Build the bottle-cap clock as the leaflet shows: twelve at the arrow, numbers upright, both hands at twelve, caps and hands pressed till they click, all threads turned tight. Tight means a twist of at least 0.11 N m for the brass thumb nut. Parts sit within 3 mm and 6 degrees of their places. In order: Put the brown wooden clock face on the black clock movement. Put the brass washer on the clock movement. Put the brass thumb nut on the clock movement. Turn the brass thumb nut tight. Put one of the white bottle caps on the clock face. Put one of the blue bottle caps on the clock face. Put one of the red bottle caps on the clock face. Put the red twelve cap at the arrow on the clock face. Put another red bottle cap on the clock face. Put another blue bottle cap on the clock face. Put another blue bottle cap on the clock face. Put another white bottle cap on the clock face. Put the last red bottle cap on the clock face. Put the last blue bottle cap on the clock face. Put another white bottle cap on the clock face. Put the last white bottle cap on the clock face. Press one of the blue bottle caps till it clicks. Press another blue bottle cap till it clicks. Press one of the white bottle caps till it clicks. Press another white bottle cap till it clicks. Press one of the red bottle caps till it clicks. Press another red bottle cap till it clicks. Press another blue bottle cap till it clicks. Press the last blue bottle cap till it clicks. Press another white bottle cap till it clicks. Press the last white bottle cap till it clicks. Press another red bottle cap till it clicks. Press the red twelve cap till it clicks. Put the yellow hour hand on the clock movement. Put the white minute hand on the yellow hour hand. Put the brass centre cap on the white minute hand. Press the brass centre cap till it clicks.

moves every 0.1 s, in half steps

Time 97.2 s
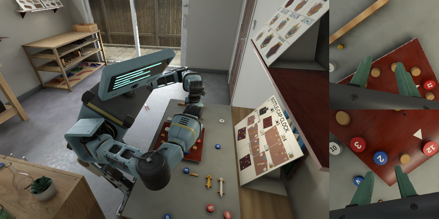C536 R530667398500600500569500572046e489621334 L540665455500600500550500413046e529626530

R531502421500508500500 L542504441
R538502400500512500500 L556506425
R543502389500514500500 L564508416
R543502387500518500500 L566510412
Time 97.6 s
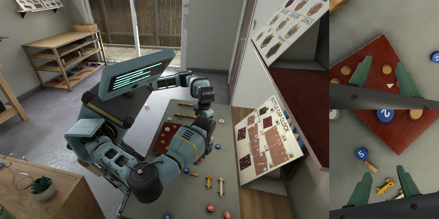C536 R538667376500600500576500565046e483623325 L552666439499600500550501413046e533627514

R543504387500522500500 L566512412
R543504389498524500500 L566514412e498494393
R545506387498526500500 L564518416
R545506387500528500500 L559520423
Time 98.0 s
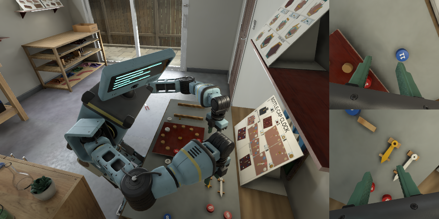C536 R548668351499600501587500550046e479625321 L566670420499600500550501413046e533626491

R543510387498528500500 L542526443
R543514391498528498500 L527526467
R539518406498526498500 L512516487
R532524424498522500500 L504504497
